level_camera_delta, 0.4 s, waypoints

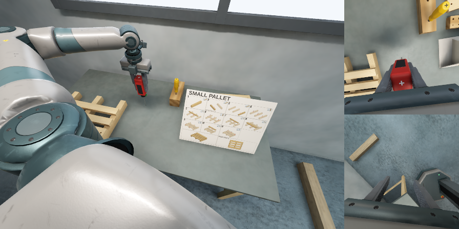R 656 451 -107, 0 100 0, -88 0 -48, 76. L -164 497 537, 0 100 0, 97 0 -24, 42. Base. Head 37 54. Camera 729, 0 81 59, 100 0 0

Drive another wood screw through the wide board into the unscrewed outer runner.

R500500500 L669499516500500499490 B500500500
